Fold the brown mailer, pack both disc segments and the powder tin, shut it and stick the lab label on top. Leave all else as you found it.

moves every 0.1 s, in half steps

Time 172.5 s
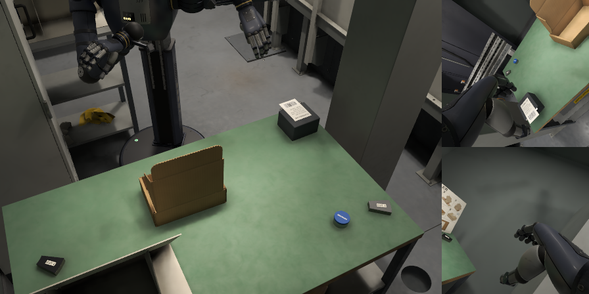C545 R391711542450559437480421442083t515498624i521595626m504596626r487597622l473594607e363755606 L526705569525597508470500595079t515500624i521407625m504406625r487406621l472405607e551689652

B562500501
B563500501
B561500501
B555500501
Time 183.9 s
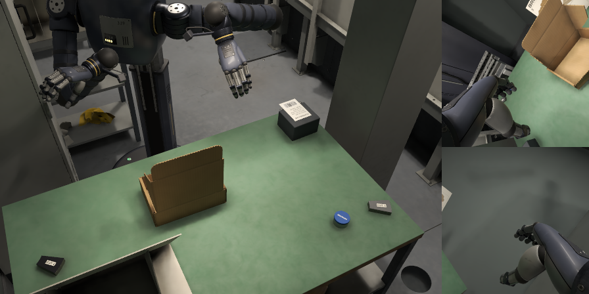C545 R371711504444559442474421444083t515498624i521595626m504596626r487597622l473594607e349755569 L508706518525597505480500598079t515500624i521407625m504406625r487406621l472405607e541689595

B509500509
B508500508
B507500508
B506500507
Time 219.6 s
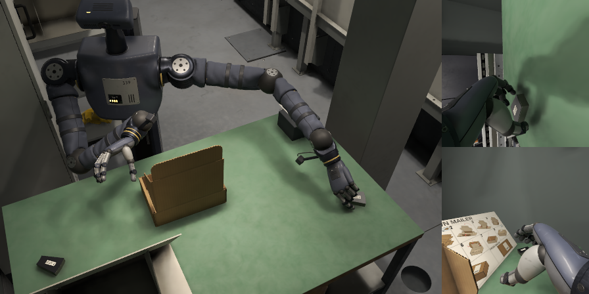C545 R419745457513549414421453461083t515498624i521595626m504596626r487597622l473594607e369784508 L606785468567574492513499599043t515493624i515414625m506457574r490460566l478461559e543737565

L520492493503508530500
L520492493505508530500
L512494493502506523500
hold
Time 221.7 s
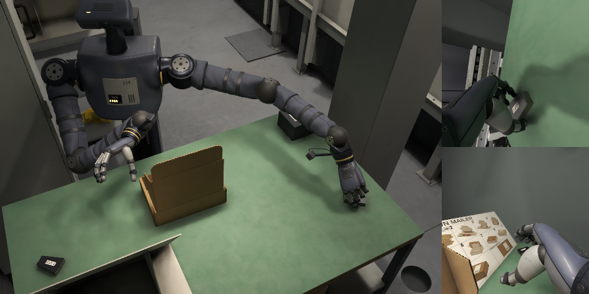C545 R419745457513549414421453461083t515498624i521595626m504596626r487597622l473594607e369784508 L610785467550586495509500600032t515486624i515423625m506457574r490460566l479461560e541740554

Lt500496500i500505500
L500500500t500496500i500505500
Lt500496500i500505500
Lt500501500i500505500
Lt501491499i501509498
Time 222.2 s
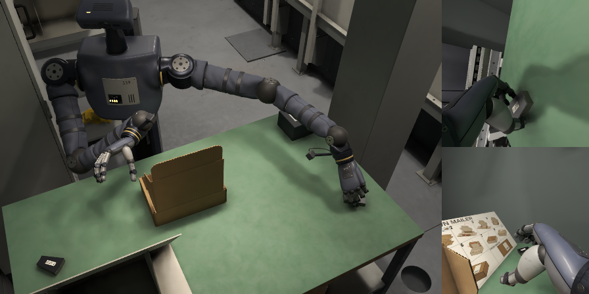C545 R419745457513549414421453461083t515498624i521595626m504596626r487597622l473594607e369784508 L610785467550586495509500600026t515483624i515428626m506457574r490460566l479461560e541740554

Lt502473494i503526492m500500497r500499498l500500498
Lt504457484i506539482r500500497
Lt505454481i507542479m500500497l501500497
Lt505453480i508544478m500500497r500500497
L500498500m500500497r500500497l501500498
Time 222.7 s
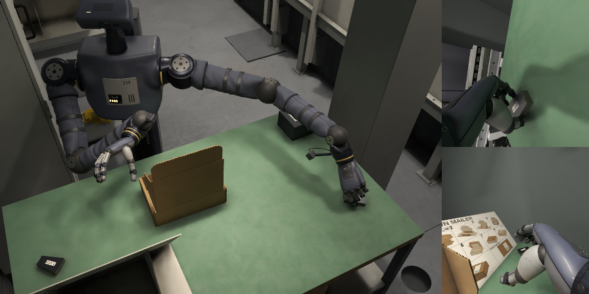C545 R419745457513549414421453461083t515498624i521595626m504596626r487597622l473594607e369784508 L610785467550586495509500600022t515480624i516430625m506457570r490460563l479461557e541740554

L500492500i507545477m500500497r500500497l500500498
L500480500t505456481m500500497r500500497l500500498
L498460500
L498444501m500500497r500499497l500499498
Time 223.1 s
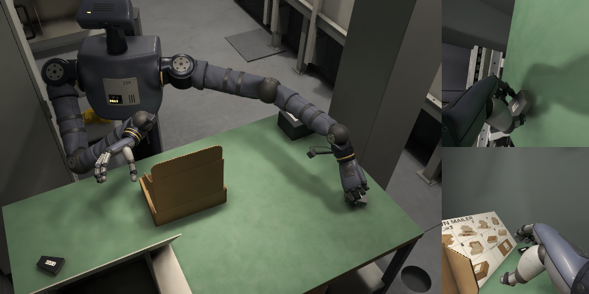C545 R420746456513549414421453461083t515498624i521595626m504596626r487597622l473594607e369784508 L610782467550587495509500600021t515478624i515428625m506457566r490460560l479460554e541739554

L498434501
L498438501
L498462501m500499498r499499499l500499498
hold
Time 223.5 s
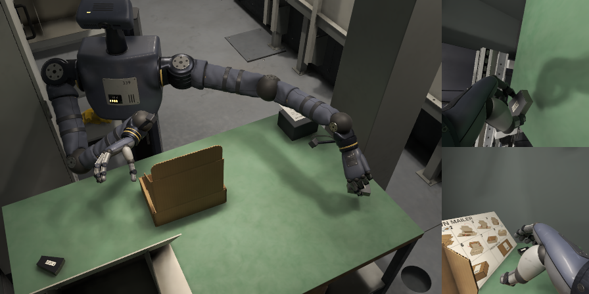C545 R419745457513549414421453461083t515498624i521595626m504596626r487597622l473594607e369783508 L610770467550587495509500600021t515478624i515428625m506456564r490459557l479459552e541736554

hold
L463488515500508500500i508547476m500499499r500499499
L424480532500516500500
L406476544500518500500
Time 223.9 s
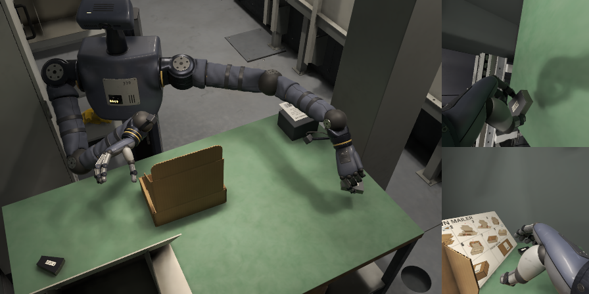C545 R420746456513549414421453461083t515498624i521595626m504596626r487597622l473594607e369784508 L602769470550586492515500599022t515479624i515428625m506455562r490458556l478459551e543734564

L404478544500518500500r500498499
L405480542500520502500
L405482540501520502500
L405480540501520502500e491480568
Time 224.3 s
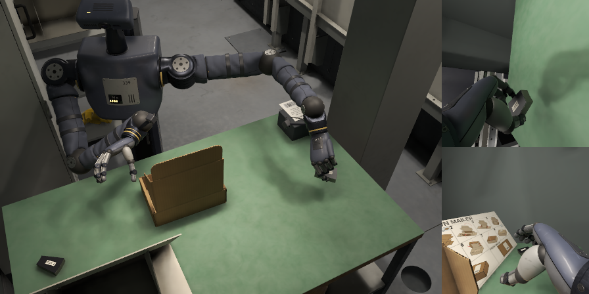C545 R419746456513549414421453461083t515498624i521595626m504596626r487597622l473594607e369784508 L582765479549586485529500596022t516479624i515428625m506455562r490457556l478459551e543727583

L405480542500520502500e488484563
L407478542500520502500e487486561
L407480542502520500500e485484552
L407480540501520502500e483484549
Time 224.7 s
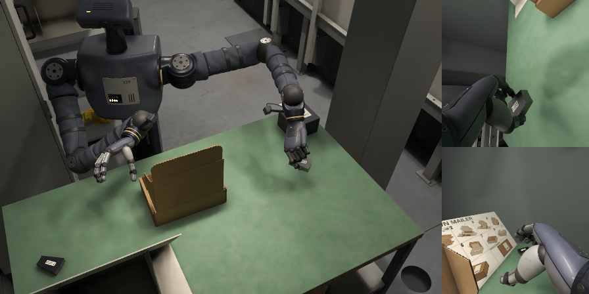C545 R419746457513549414421453461083t515498624i521595626m504596626r487597622l473594607e369783508 L561761488546586478543500590022t516478624i515428625m506455562r490457556l478459551e540723597

L407480540501520502500e483492551
L407478540500520502500
L407480540500520500500
L407480540500520500500
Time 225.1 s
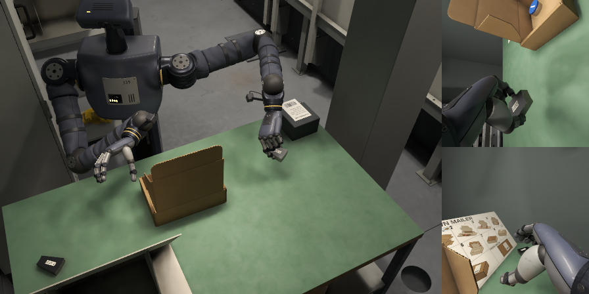C545 R419745457513549414421453461083t515498624i521595626m504596626r487597622l473594607e369783508 L541757496542586472556500583022t516479624i515428625m506455562r490457556l478459551e536721607

L405480540500520502500t503457481
L408480538500520502500
L406480536502520500500
L404484521502522500500
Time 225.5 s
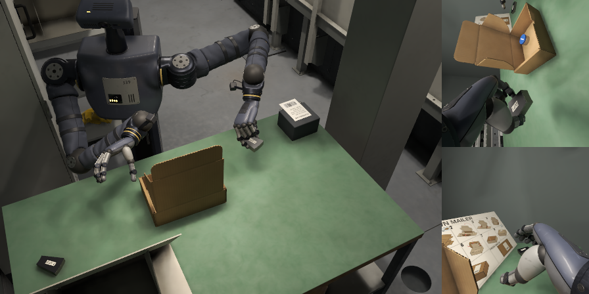C545 R419746457513549414421453461083t515498624i521595626m504596626r487597622l473594607e369783508 L523754504538586466567500575022t515478624i515428625m506455562r490457556l478459551e532720614

L405492498500524502500
L413502469500522502500e531512442
L421508445500522500500
L429512430502522500500
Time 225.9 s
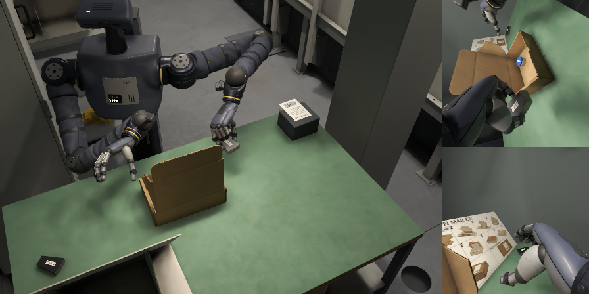C545 R419745457513549414421453461083t515498624i521595626m504596626r487597622l473594607e369783508 L501754499531586460580500561022t514478624i515428625m506455562r490457556l478459551e538722602

L432514427500520502500
L432514429500518502500
L433512431500518500500
L434512429498520500500
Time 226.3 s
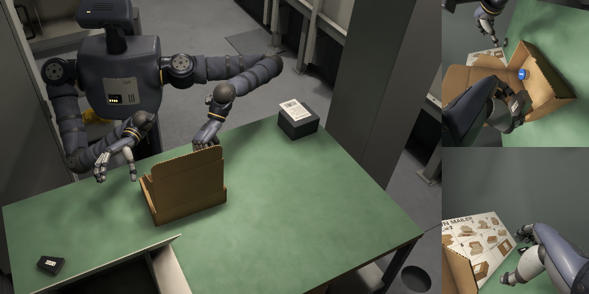C545 R419745457513549414421453461083t515498624i521595626m504596626r487597622l473594607e369783508 L486757483524587457588500548022t514478624i515428625m506455562r490457556l478459551e543730575

L435514432498520500500
L457508458498512500500
L485500488
hold
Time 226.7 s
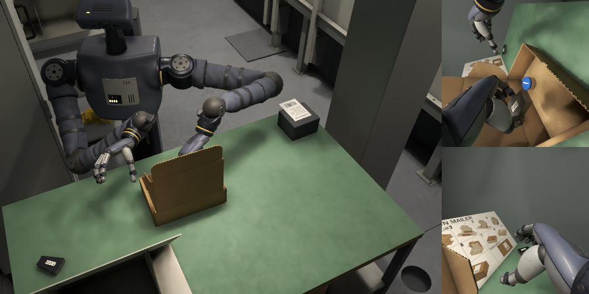C545 R419746456513549414421453461083t515498624i521595626m504596626r487597622l473594607e369783508 L476760472520587455592500540022t514478624i515428625m506455562r490457556l478459551e542736559

hold
hold
hold
L504524491
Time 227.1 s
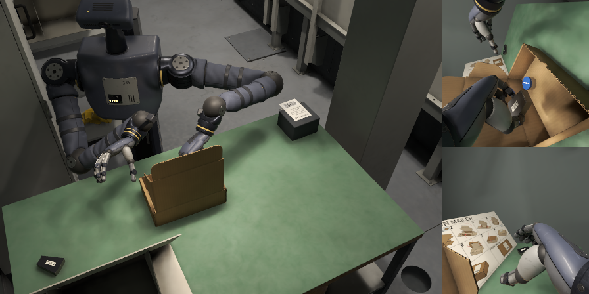C545 R419746457513549414421453461083t515498624i521595626m504596626r487597622l473594607e369783508 L477760473520587454592500540022t514478624i515428625m506455562r490457556l478459551e542735559

L511550482
L510560484
L505558489
L501554496
